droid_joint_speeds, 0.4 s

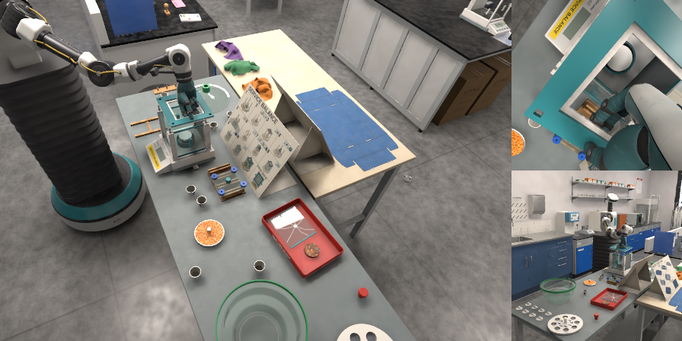R joints 45 49 57 14 -103 -114, 379 -726 284, -13 -83 -53, 5 53 -84, 7, tips 16 38 123, 23 59 125, 7 60 124, -10 43 56, -22 41 51. Torso joints 443. Base. Camera -41 -1608 1123, 43 48 -76, 80 -60 6

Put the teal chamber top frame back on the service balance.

[0.00, 0.00, 0.01, 0.00, -0.01, 0.00, 1.00, 0.001, -0.001, 0.000, 0.001, 0.003, 0.000, -0.001, 0.002, 0.000, 0.000, 0.000, 0.000, 0.000, 0.000, 0.000, 0.000, 0.008, 0.036, -0.018]
